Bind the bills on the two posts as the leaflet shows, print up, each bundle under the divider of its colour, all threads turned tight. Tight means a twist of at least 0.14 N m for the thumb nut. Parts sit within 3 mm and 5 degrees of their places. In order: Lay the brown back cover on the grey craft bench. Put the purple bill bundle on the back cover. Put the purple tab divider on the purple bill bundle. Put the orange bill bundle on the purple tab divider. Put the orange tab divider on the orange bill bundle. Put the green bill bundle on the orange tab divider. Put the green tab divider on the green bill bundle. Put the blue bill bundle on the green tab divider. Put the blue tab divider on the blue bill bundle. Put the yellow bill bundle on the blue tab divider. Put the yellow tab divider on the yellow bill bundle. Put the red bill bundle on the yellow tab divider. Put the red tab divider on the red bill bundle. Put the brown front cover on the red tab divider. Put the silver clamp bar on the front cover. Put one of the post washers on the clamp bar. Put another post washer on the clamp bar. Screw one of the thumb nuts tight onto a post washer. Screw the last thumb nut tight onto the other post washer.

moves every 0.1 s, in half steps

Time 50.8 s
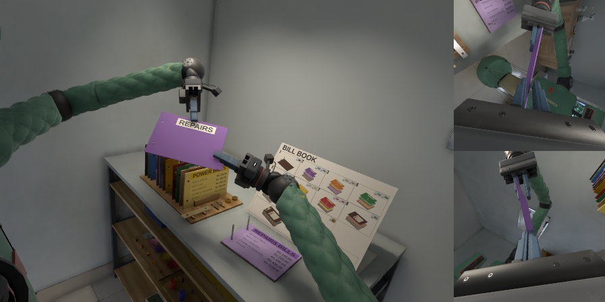C521 R500576438409472531498578562001e577618301 L482560458515561422502421438014e355568497

R510502492498504501500 L489460540
R520508486494506500500 L489450555
R538520475487512500500 L492456548
R554530467482516503500e515490430 L494470530
R570542459476520505500e516486413 L497490516504498500500
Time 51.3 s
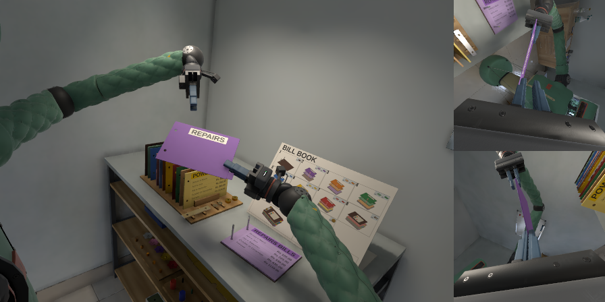C521 R510582433413475543502585553001e579617289 L480551470516561423502422438014e356565497

R576546457474522505500e512484408 L501508508509494501500
R581550455474524504500 L506530511516488503500
R579548453474522504500 L510544515523484504500
R581550453472522504500 L510556522527480505500
R581548455474524504500 L511560524530478506500e489494498
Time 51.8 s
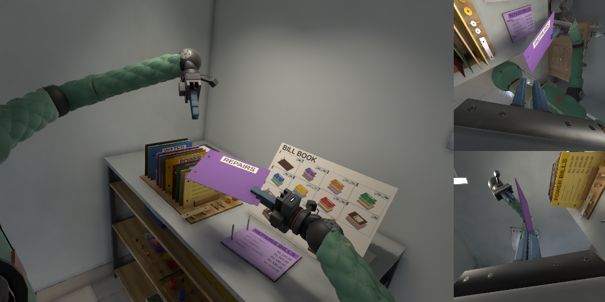C521 R531596422426486565508595529001e582610263 L482562475523575438514434426014e352564496

R583550454474524504500e502464420 L512562526532476505500
R579550453474522504500 L511556524531476503500
R584548451474524504500 L511560524532476505500
R579552453474522504500 L509560524532476505500
R572554458475520503500 L510558526531478503500
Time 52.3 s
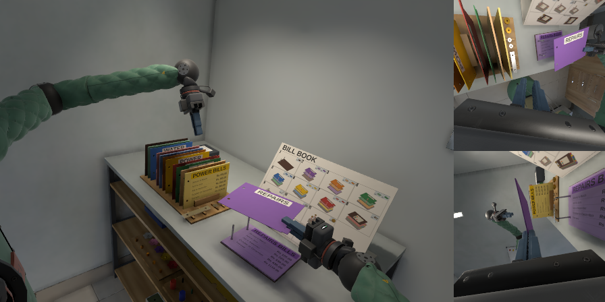C521 R553610410441502581508600503001e582600240 L485579482529590467534458416014e347563496

R561558464480518503500 L510558526531478503500
R544562475485514501500 L509558524530476506500
R526564484492508501500 L508556527532476505500
R510550492496504500500 L508556527532476505500
R502534495 L507556525532476505500
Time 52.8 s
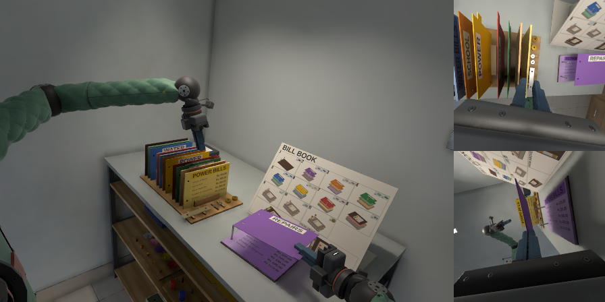C521 R562626405449510585507599493001e580599233 L488595489528596500553484417014e348564496

R499512498500500500500 L505550524529478504500
R497502499 L503546520525482504500
L502532516518486502500
L502518510511492502500
L500506504507496502500
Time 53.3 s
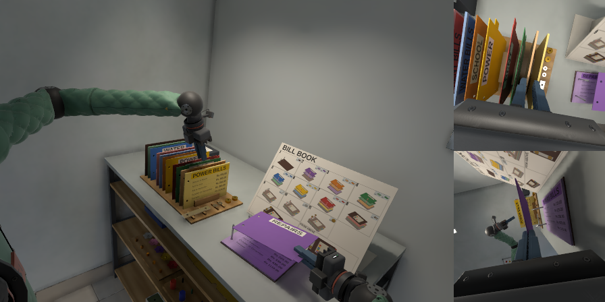C521 R562627405449510585507600493001e579600233 L489605494524595520564500423014e351566496

hold
hold
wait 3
R496496501 L496498500
hold
hold
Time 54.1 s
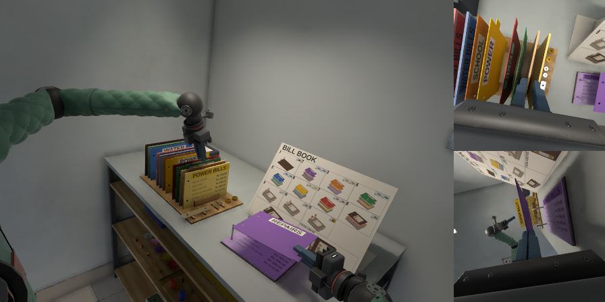C521 R561627405449510585507600493001e579600234 L489605494524595521564500423014e350566496

hold
R491498505 L501506502
R483500511 L503514503499498498500
R476500515 L504520505
R473500519498500501500e509500529 L504520505
R475500518 L506528504e516506503
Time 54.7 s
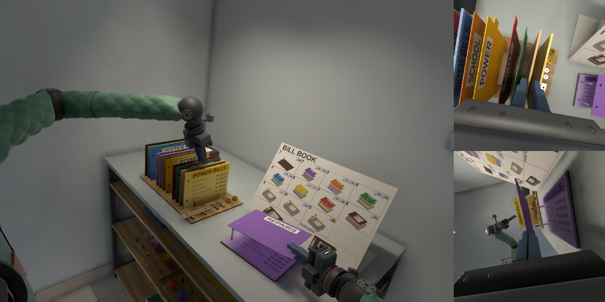C521 R557627409449510585506599492001e580600237 L490609495524595520565500424014e351567496

R479500512 L508536505
R489504504499500498500 L507532506
R496508501 L506522504
R497516499499500498500 L503510501
R497524499497500497500
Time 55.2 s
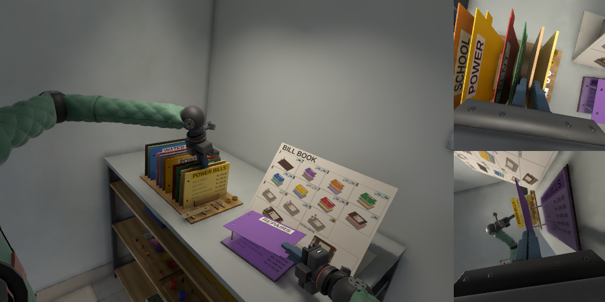C521 R554630410449512585507599491001e581601239 L492617497524595520565500424014e352569496

R497530499496500495500
R497534499496500495500
R497534499496500495500
R500524500497500497500
R500512500
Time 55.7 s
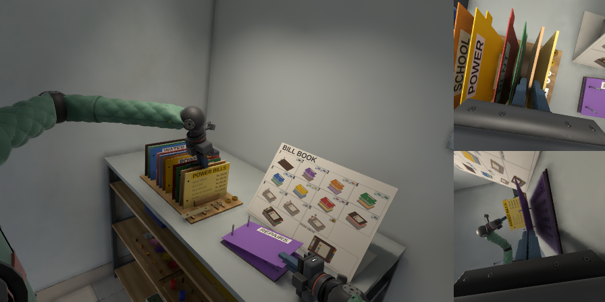C521 R554639411449517585511599487001e581602240 L492617497524595520565500424014e352569496

hold
hold
hold
R499496498499500498540 L497496499500500500486
R499496498499500498540
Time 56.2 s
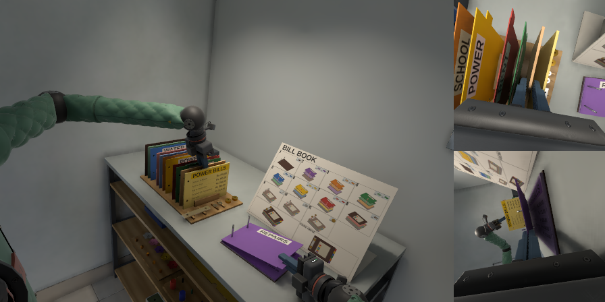C521 R554639411450518585512598487002e581602241 L492617497524595520565500424014e352569496

R497496499500500500540
R497498499501500502536
hold
R499498498
R504496492 L499490498
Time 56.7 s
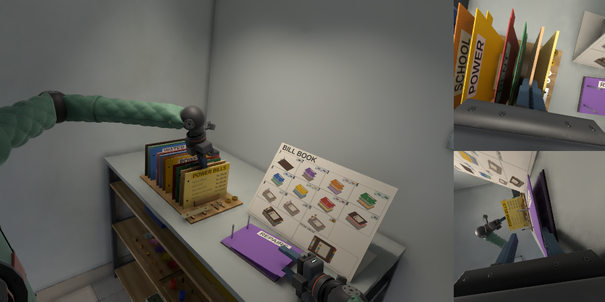C521 R554640411449517585511598487049e581602241 L492617497524595520565500424004e352569496

R511496483 L499480498
R522490468 L499456498
R532482454 L499432498
R534458449 L499410496
R530426455502500499500 L499396498
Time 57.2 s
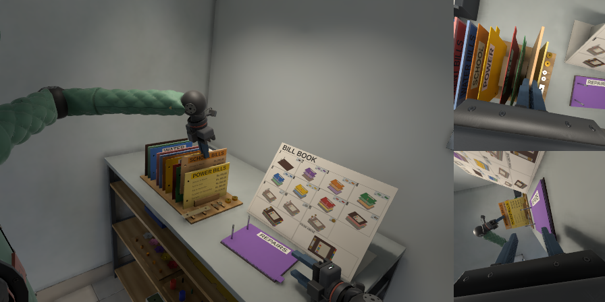C521 R562633401450517585511599487049e579598232 L492601497524595520565500424004e353565496

R509406478506496498500e503462486 L499392498e522460502
R480402503515488499500e507484514 L498392501e523458500
R455410528523480498500 L497396497497502499500e522464500
R438426545527476498500 L497400486491508499500e522472500
R430436552530476500500 L495420474484512497500e517482500
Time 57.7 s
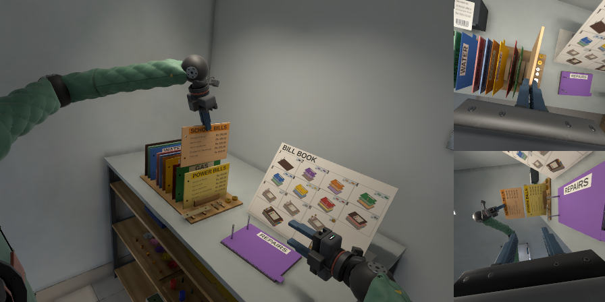C521 R553611406438504578514599506049e581595235 L492574495526596515562496422004e356555496

R430442552530476500500 L491454465477518496500e504502500
R429440550530476500500 L488478457473522495500e498512501
R427440551529474498500 L488486456471522496500
R429442550529474498476 L489488455473522495500
R430440552530474500500 L489488453470522494500
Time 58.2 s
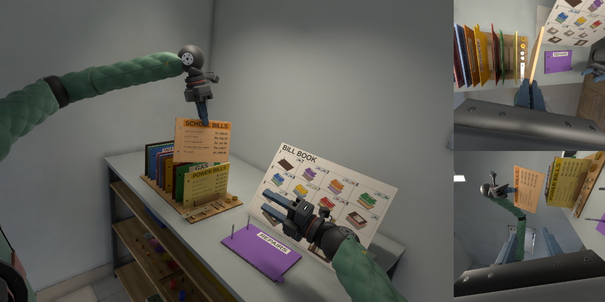C521 R534596420421486560510593535037e583607257 L489569484529595486545473415004e354556496

R429442550530476500500 L489488453470522494500
R431440549530476500500e491532619 L487486454470524494500
R436444545530476500500e490522615 L487484454471524496500
R439448542527478498500e485522613 L489484453471522496500
R450458532521482499500e483522592 L489484453471522496500
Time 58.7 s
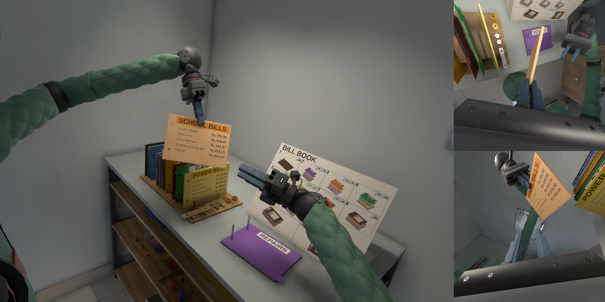C521 R517582433410475537501581558025e581614286 L486566472527585455526449418004e352561496

R467470519515488499500e487514567 L489486453470522494500
R484484508509494501500e491508540 L489484453470522494500
R492490501e493506522 L488482451471522496500
L488482457473522497500
L488486462475520496500
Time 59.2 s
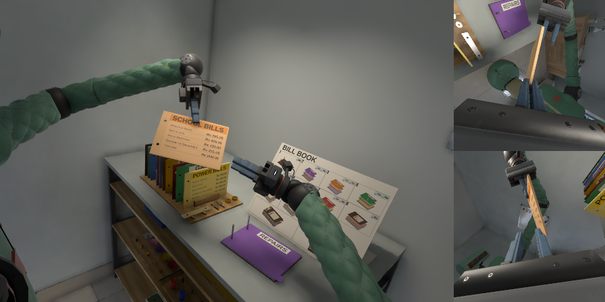C521 R514579435409472531498578563025e579616294 L483562461519569430508428431004e354566497

L491488469479516495500
L493490477486510497500
L496492484491506499500
hold
hold
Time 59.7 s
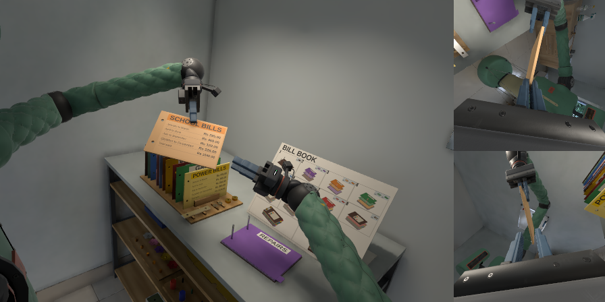C521 R514579435409472531498578563025e579616294 L482561457515562423502422438004e355569497

hold
L499496498
hold
L500496496
R500498496
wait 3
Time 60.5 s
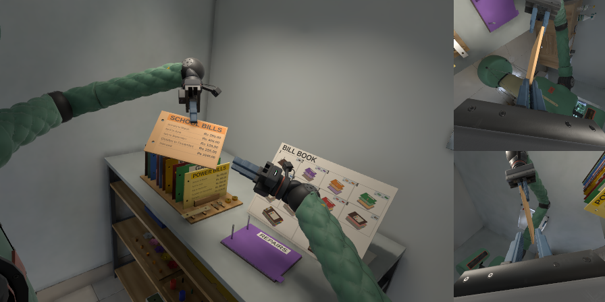C521 R514580435409472532498578563025e579616294 L482561457515562423502422438004e355569497

R487492500
R472488506
R452484514
R442482517
R448482515
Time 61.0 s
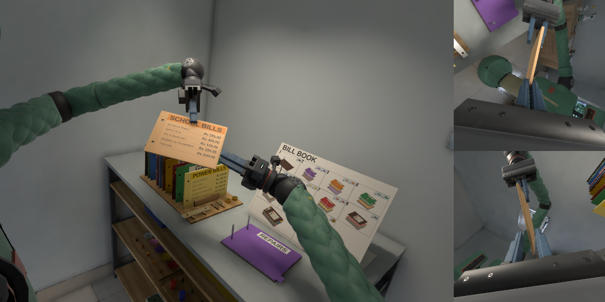C521 R503577438409472531498578563025e578616299 L482561457515562423502422438004e355569497

R465486509
R482492503
R495496498 L500494496
hold
R501496497499500498475
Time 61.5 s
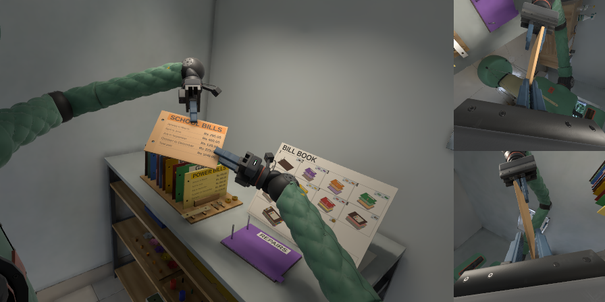C521 R500576439409473531498578563025e577616301 L482561457515562423502422438004e355569497

hold
R499496498500500500500
hold
hold
hold
L500496496499502498510
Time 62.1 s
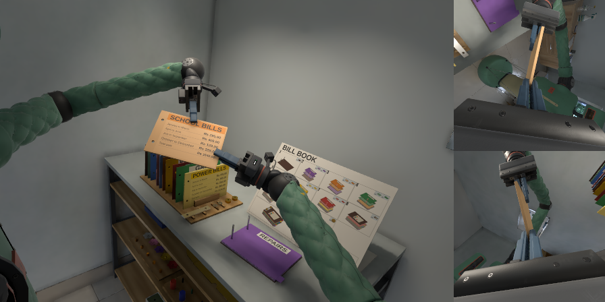C521 R500576440409473531498578563004e577616302 L482561457515562423502422437004e355569497

hold
hold
L500496496500500500500
R500496496
L499498496
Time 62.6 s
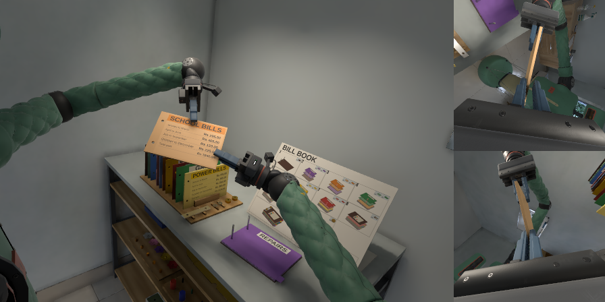C521 R500576440409473532499578562004e578615301 L482561457515562423502422437014e355569497

L498494501
L496484512
R504498494498502501500 L494474530
R513504489496504501500 L489466551503498501500
R529514481491508504500 L487482563511492502500
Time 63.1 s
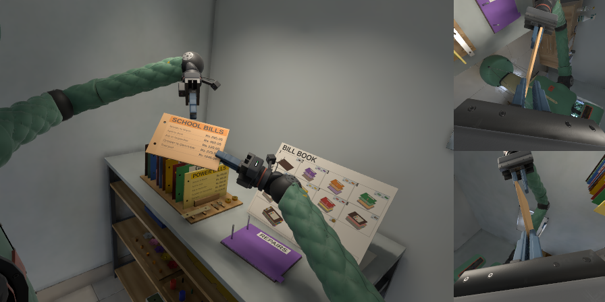C521 R502577438410474534500580560004e578615299 L480556466515563424503423436014e355568497

R544526471484514504500 L486516565520482503500
R560536460480518503500e515492422 L488546558527478505500e468494495
R573544456476522505500e516486406 L486556559529476504500
R576548452474522505500 L487554556531476503500
R581550453474524504500 L486558559532476505500
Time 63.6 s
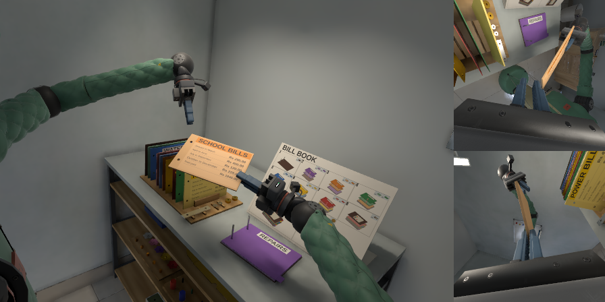C521 R520589428419480555506591541004e582612276 L477569482526580446520441422014e345565495

R579550453474522504500 L486558559530476506500
R581552453474522504500 L486558559529476504500
R578550452474522505500 L485554557529478504500
R580550451474524505500e499464423 L484554559530478506500
R578548452474524504500 L486552559530476506500
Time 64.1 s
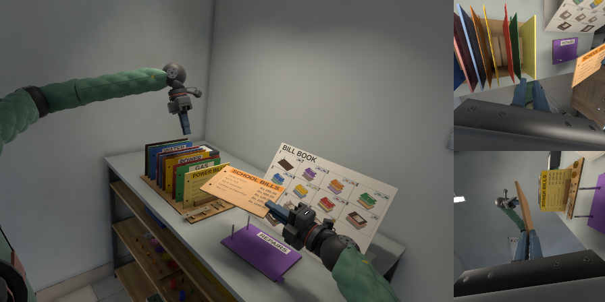C521 R541603416434494575509598516004e583603251 L473585499530592476540465415014e336566493

R580550451474522504500 L484552559531476503500
R574554453476520505500 L483554558531476503500
R567556458478520504500 L484554559529476504500
R554562467482516503500 L485550557527478505500
R537566478488510502500 L484546553527480505500
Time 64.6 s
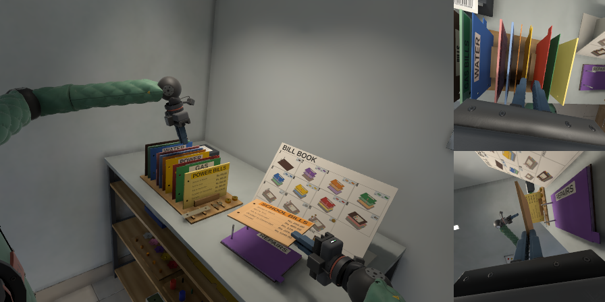C521 R559619406448509585507600494004e581595234 L469600515528596506558488420014e330568491

R517558487494504502500 L488534541522484502500
R506542493498502501500 L491524527516488503500
R501520497 L494510513509494501500
R499506496 L497502503
hold
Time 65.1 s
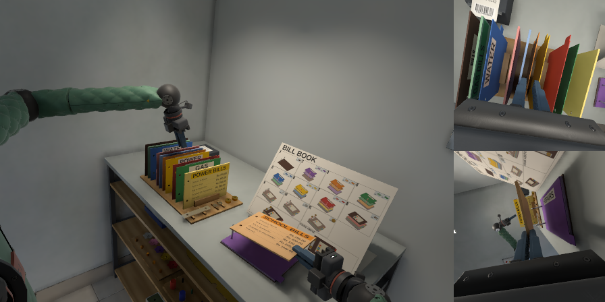C521 R560627405449510585506599492004e580598233 L467605520526595518564497423014e329569491

R497496499 L499496496
hold
hold
L499496498
Le515494505
R500496500
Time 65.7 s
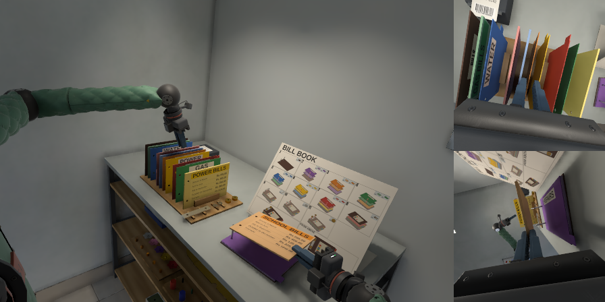C521 R560627405449510585506599492004e580598234 L467605520526595518564497423014e328569491

hold
hold
hold
R490498508 L501502497501498502500
R482500520502500499500 L501508497
R478500526 L504510499
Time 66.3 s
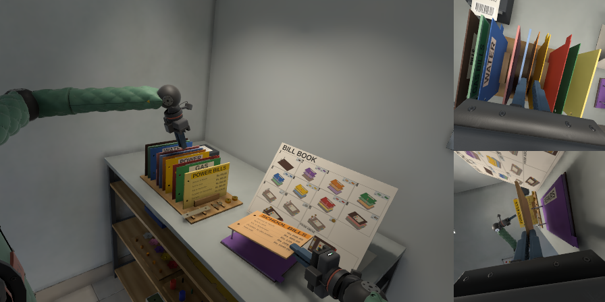C521 R558627407449510585506599492004e580599236 L467606520525595518565497424014e329569491

R479502523 L502510499
R486506514502498499500 L504512499
R493514503500498500500 L504518500
R499526498497500499500e502508516 L508528504
R499538498496500495500e504504516 L510534505
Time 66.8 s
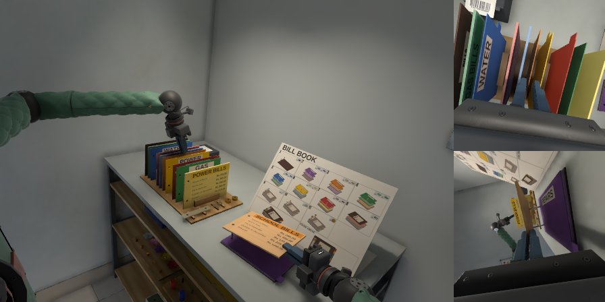C521 R556632411448511585507599491004e581601240 L469611521525595518565497424014e330571491

R499538498496500495500 L510530505
R497534499496500495500 L507522502
R499518498 L502508499
R499504498 L499500498
hold
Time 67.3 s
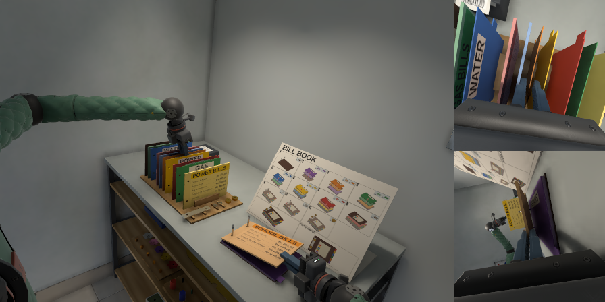C521 R555639411448516584511599488004e581601241 L470617522525595518565497424014e331573491

hold
R499498498500500500540 L499496498500500500486
R499498498500500500540
R499496498503500501540
R499496498503500501527
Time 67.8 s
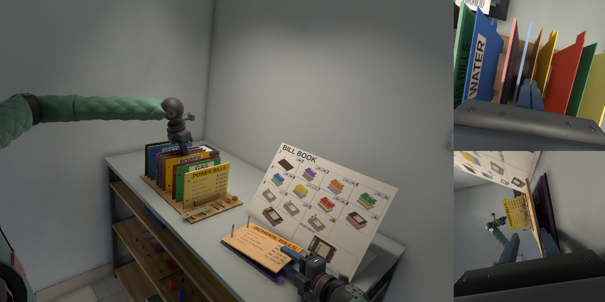C521 R555639411448515584511599489048e581602241 L470617522525595518565497424001e331573491

hold
hold
R500498496 L499494498
R508496486 L499482498
R517494477 L499464498e515486505
R530488461 L500436496
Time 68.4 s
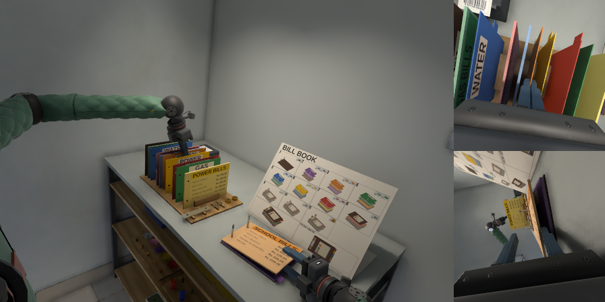C521 R557639409449515584511599489048e581601239 L470614522526595518565497424001e332571492

R537476450 L500410496
R535444451 L500392496
R522414462502498499500 L499386498
R497402486508492499500e505468496 L499386498
R470404511516486498500e509492524 L500388496498500501500
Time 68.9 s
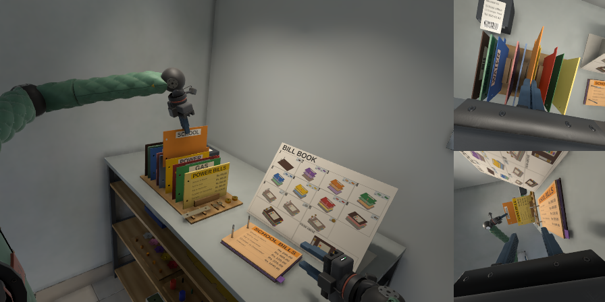C521 R563623399447513584512599492048e580593229 L470587522526595518565497424001e334564493

R447420535523480498500e511524553 L505404474491508499500
R432432547529476498500e512544572 L511422451482516496500
R427440551530476500500e512546583 L514452435475520496500
R425440552530474500500e511546592 L515472422471522496500
R429440550529476498500e508544595 L515486420470524494500
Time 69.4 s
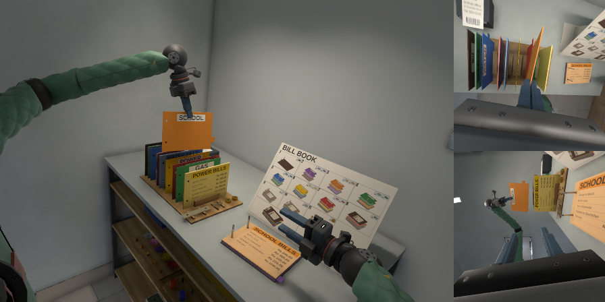C521 R547605411430496572512598518048e582600245 L474570509529596498554482417001e340560494

R427440551529476498477e504544603 L512486419468526495500
R427440549530476500500e501544604 L512486419468526495500
R428444548530476500500e498540608 L515486420470524494500
R430444548530476500500 L514486418468524495500
R432442547529476498500 L514484418468524495500
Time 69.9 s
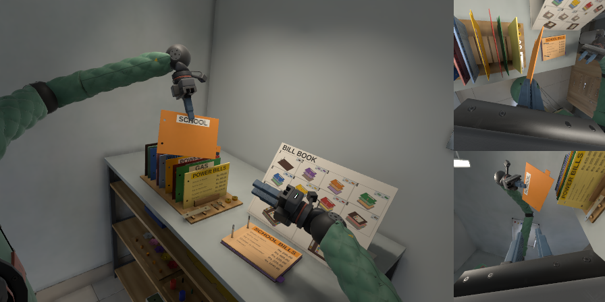C521 R527590425416480551506589545025e583610271 L477567489529589465533456416001e344562495

R435446544527478498500 L514484418468526495500
R441452537523480500500 L512484419468526495500e539516507
R460466524517486500500 L512484419468524495500
R475476514510492498500 L512482419470524494500
R489488504506496500500 L512482423470524494500
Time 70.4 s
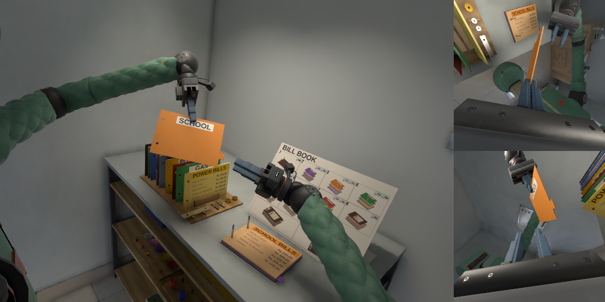C521 R515580434409474533499579561025e580614292 L481563468522573436512433427001e351566496

L511484432473520495500
L507490450480514497500
L503490469489510498500
L500494483
L499496492498502501500
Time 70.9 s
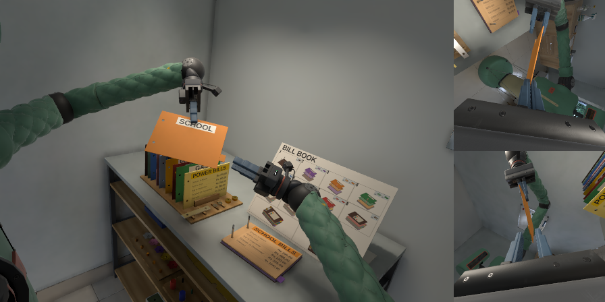C521 R514580435409473532498578562025e580614293 L482561457515562423501422437001e356570497

hold
hold
hold
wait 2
R500496496
hold
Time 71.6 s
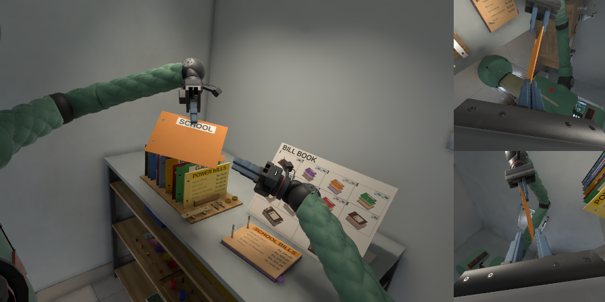C521 R514580435409473532498578562025e580614293 L482561457514562423502422438001e356570497

hold
hold
R485494501
R471490507
R452484514e495498532
R442480517500502500500
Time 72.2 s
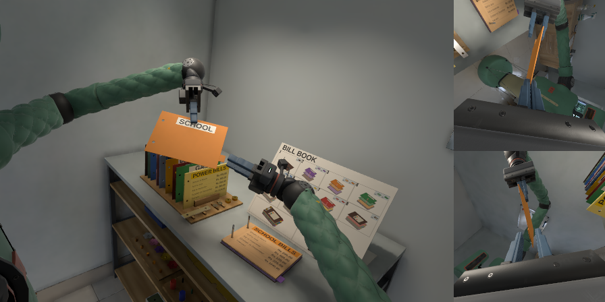C521 R508578437409473532498578562025e579614296 L482561457514562423502422438001e356570497

R448482515
R461488510 L500496496
R482492503
hold
hold
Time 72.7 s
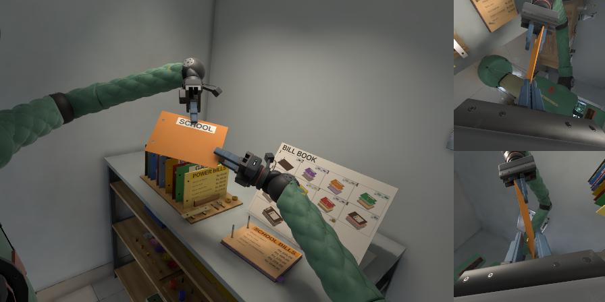C521 R500576439409473532499578562025e578614301 L482561457514562423502422438001e356570497

R499496496500500500475
hold
hold
hold
R501498497
